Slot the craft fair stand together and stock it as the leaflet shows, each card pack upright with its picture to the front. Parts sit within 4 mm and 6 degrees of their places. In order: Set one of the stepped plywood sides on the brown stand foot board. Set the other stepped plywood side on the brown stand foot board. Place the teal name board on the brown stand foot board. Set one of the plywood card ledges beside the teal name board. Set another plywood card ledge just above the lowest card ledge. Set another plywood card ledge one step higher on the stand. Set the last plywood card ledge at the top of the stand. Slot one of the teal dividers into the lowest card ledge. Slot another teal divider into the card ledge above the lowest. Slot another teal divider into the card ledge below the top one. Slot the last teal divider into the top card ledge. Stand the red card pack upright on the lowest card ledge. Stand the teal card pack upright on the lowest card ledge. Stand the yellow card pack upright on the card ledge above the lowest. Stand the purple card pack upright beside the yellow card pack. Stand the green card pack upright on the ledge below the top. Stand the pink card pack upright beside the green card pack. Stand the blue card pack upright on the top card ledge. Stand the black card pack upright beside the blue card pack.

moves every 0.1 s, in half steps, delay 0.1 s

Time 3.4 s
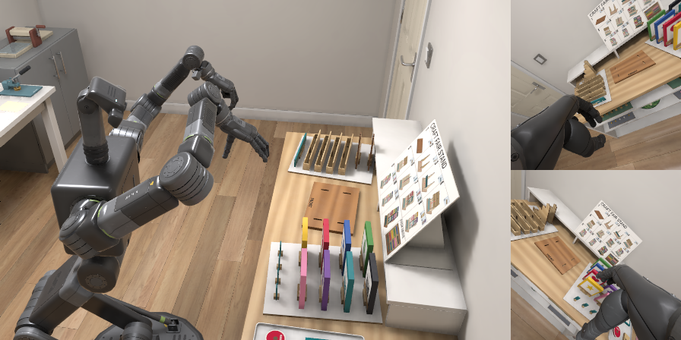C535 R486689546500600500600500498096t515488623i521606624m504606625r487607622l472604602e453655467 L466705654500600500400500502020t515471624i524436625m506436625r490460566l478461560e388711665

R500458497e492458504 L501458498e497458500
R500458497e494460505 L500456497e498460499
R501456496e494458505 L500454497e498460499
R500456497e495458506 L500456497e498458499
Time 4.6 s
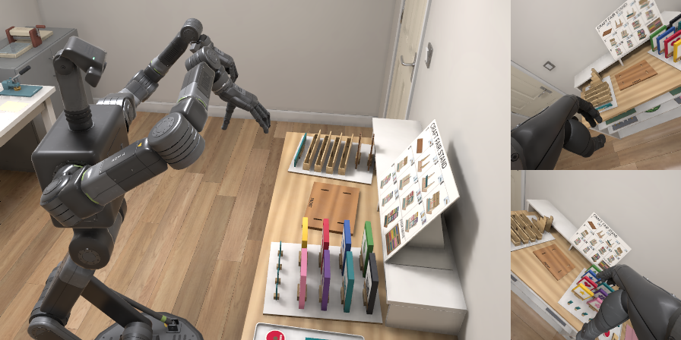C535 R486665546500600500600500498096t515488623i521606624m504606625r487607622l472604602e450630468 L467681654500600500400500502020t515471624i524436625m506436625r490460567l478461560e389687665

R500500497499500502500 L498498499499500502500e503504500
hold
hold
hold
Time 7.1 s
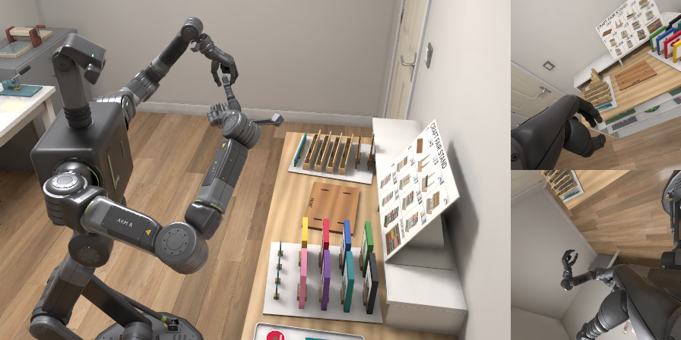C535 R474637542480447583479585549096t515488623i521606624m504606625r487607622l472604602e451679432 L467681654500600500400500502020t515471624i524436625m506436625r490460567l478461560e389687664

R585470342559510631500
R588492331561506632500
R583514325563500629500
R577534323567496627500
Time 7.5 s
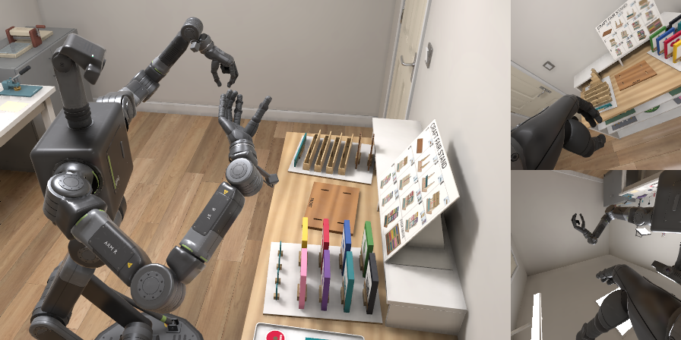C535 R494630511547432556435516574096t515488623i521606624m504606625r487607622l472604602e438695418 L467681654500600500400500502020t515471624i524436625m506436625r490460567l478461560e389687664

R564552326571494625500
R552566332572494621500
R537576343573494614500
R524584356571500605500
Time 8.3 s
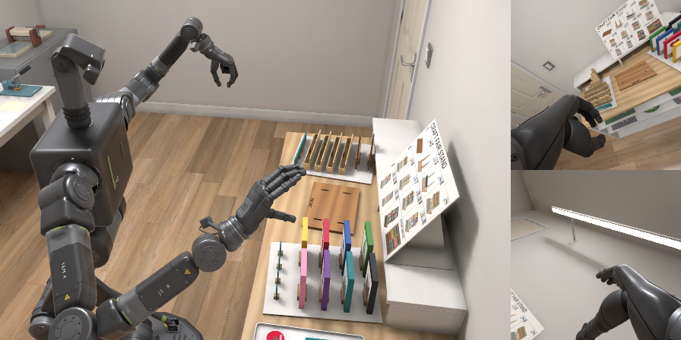C535 R513660451591522534515404523096t515488623i521606624m504606625r487607622l472604602e401702399 L467681654500600500400500502020t515471624i524436625m506436625r490460567l478461560e389687664

R464578451513512567500e443476483
R455576464502508564500e449472485
R447570478498504560500e455470487
R440564488493500560500e464462488
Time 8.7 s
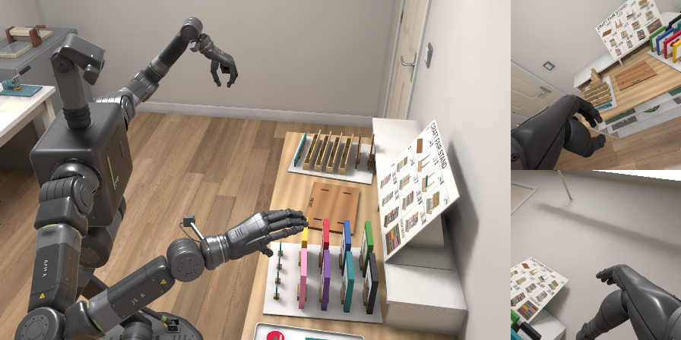C535 R506677440574559532559420509096t515488623i521606624m504606625r487607622l472604602e389697395 L467681654500600500400500502020t515471624i524436625m506436625r490460567l478461560e389687664

R437556491492500558500e471458489
R437546488488500556500e477454488
R440534483486502549500e484456491
R445524477484504545500e489458492
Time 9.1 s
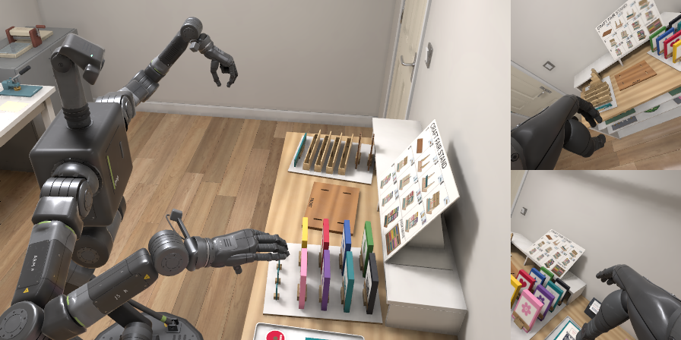C535 R492690438546584527585449512096t515488623i521606624m504606625r487607622l472604602e382690393 L467681654500600500400500502020t515471624i524436625m506436625r490460567l478461560e389687664

R451514469485508541500e495460494
R457506463484510535500e495464494
R463498463486512529500e498466496
R467492463487512525500
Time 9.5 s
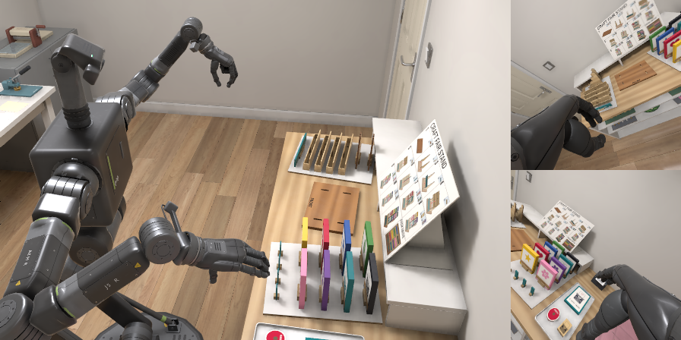C535 R481694432522596516596476512096t515488623i521606624m504606625r487607622l472604602e380683391 L467681654500600500400500502020t515471624i524436625m506436625r490460567l478461560e389687664

R472490464486514522500
R475490467487512518500
R479490472489512514500
R482490477492510514500
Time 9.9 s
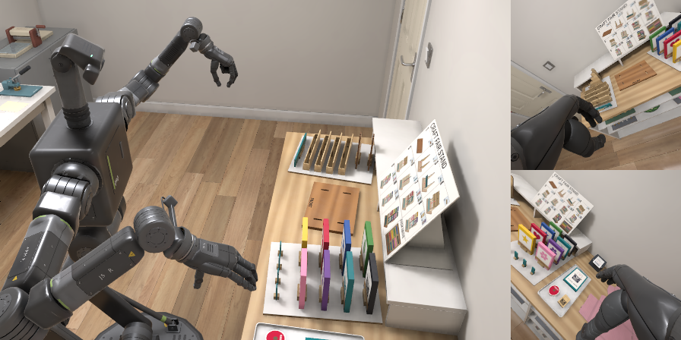C535 R474692424508599506600491505096t515488623i521606624m504606625r487607622l472604602e381679391 L467681654500600500400500502020t515471624i524436625m506436625r490460567l478461560e389687664

R486490482493508512500
R490492487494506508500
R494496491496504505500
hold
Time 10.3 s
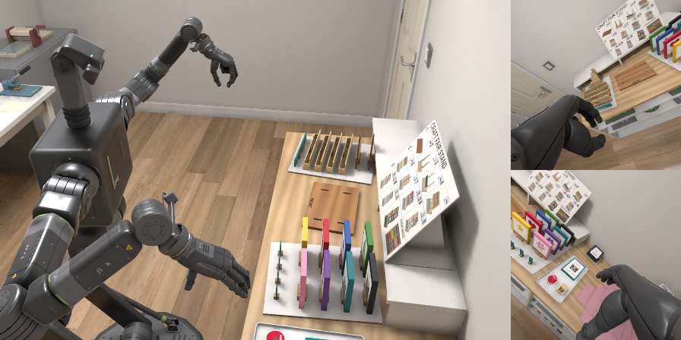C535 R470691420501600501600499499096t515488623i521606624m504606625r487607622l472604602e381676391 L467681654500600500400500502020t515471624i524436625m506436625r490460567l478461560e389687664

hold
hold
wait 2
R503498500
hold
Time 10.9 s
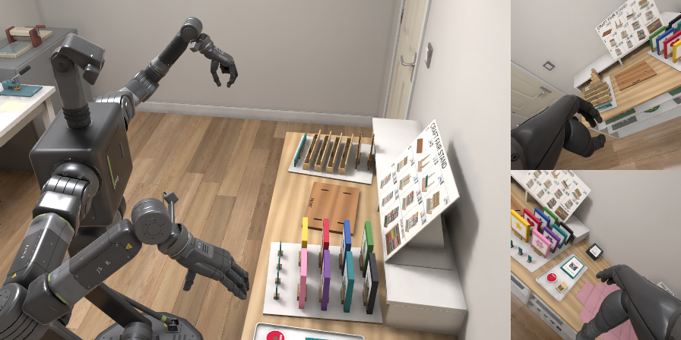C535 R470691420500600500600500499096t515488623i521606624m504606625r487607622l472604602e381676391 L467681654500600500400500502020t515471624i524436625m506436625r490460567l478461560e389687664

hold
hold
B501502497
B503509490
B506519478
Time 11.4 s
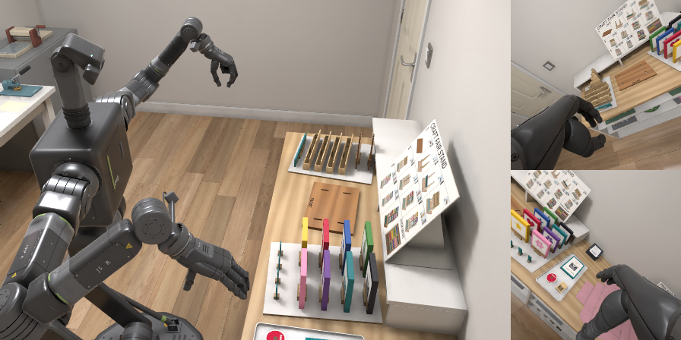C535 R470690419500600500600500498096t515488623i521606624m504606625r487607622l472604602e381676391 L467681654500600500400500502020t515471624i524436625m506436625r490460567l478461560e390687665

B510530467
B514540456
B517548447
B520554439
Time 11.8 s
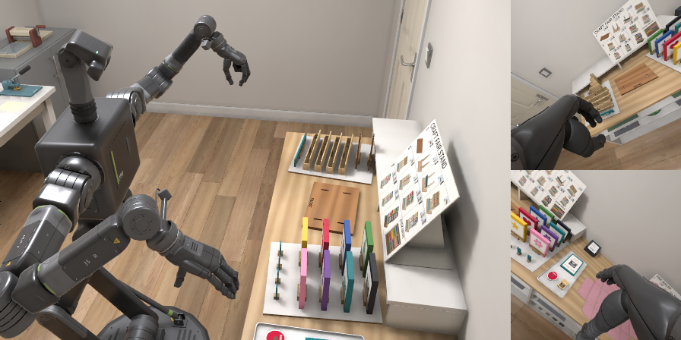C535 R464690422500600500599500490096t515488623i521606624m504606625r487607622l472604602e374675402 L481680656500600500401500511020t515471624i524436625m506436625r490460567l478461560e406687674

B522558434
B524561431
B524561430
B524561430
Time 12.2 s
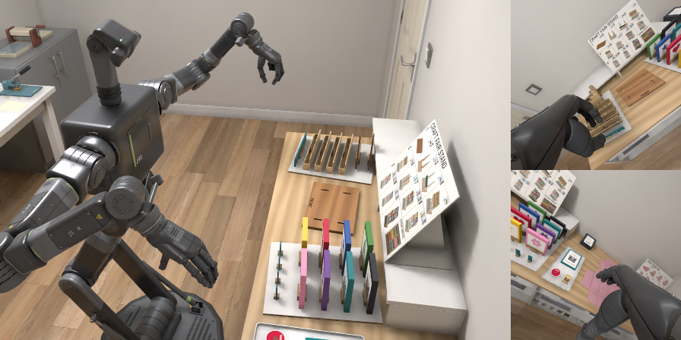C535 R453690432500600500596500472096t515488623i521606624m504606625r487607622l472604602e360676428 L513681659500600500404500529020t515471624i524436625m506436625r490460567l478461560e442687690

B522558434
B521555437
B518548445
B514540454
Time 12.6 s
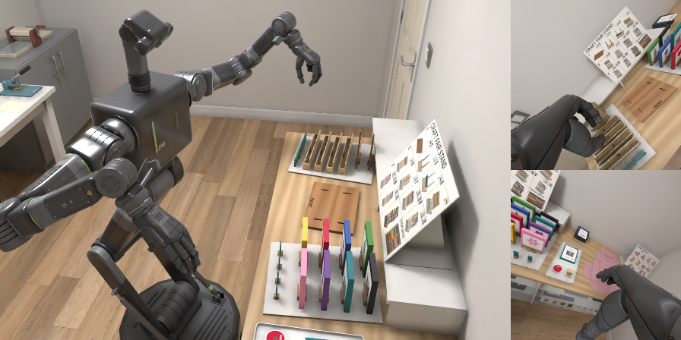C535 R444690444500600500589500453096t515488623i521606624m504606625r487607622l472604602e352676458 L547681654500600500412500547020t515471624i524436625m506436625r490460567l478461560e483687698

B511532464
B507522475
B504512487
hold
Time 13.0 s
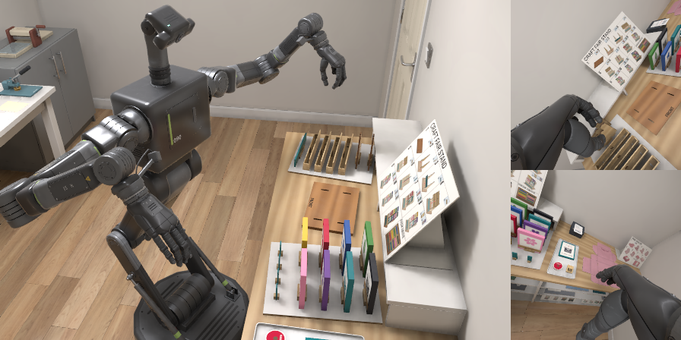C535 R440690451500600500583500444096t515488623i521606624m504606625r487607622l472604602e350676475 L566681648499600500418500557020t515471624i524436625m506436625r490460567l478461560e506687700

hold
hold
hold
hold
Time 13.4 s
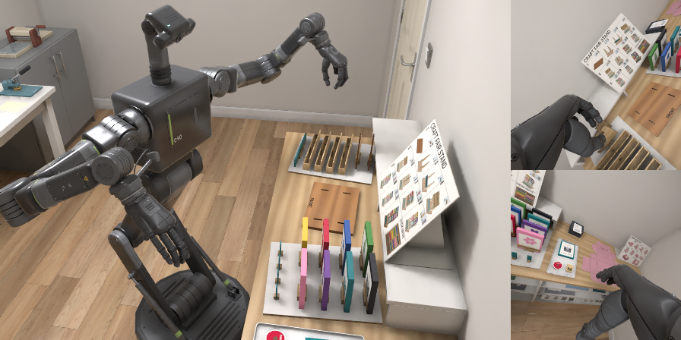C535 R439691450500600500582500443096t515488623i521606624m504606625r487607622l472604602e350676476 L566681647500600500418500557020t515471624i524436625m506436625r490460567l478461560e508687699

hold
hold
hold
L501498498
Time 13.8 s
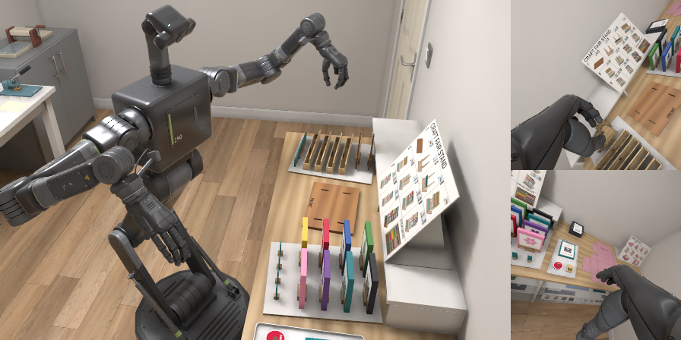C535 R440690451500600500582500443096t515488623i521606624m504606625r487607622l472604602e350676476 L567681648500600500418500557020t515471624i524436625m506436625r490460567l478461560e508687699

L518504503500496500500
L536514509500492500500
L550544513500488500500
L559572514500488500500
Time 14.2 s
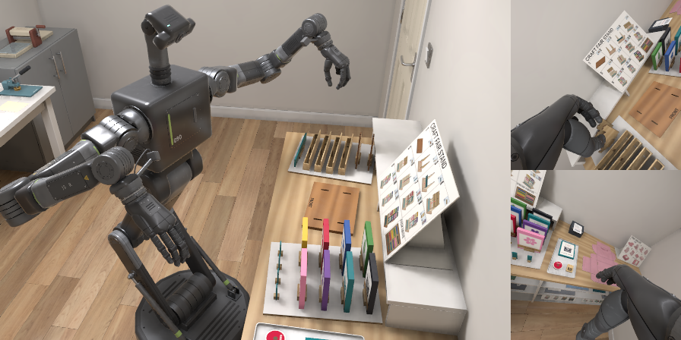C535 R439690451500600500582500443096t515488623i521606624m504606625r487607622l472604602e350676476 L569682649500600500416500555020t515471624i524436625m506436625r490460567l478461560e508687700

L568598516500486500500
L571608518501484498500
L573614519501484498500
L571614518501484498500
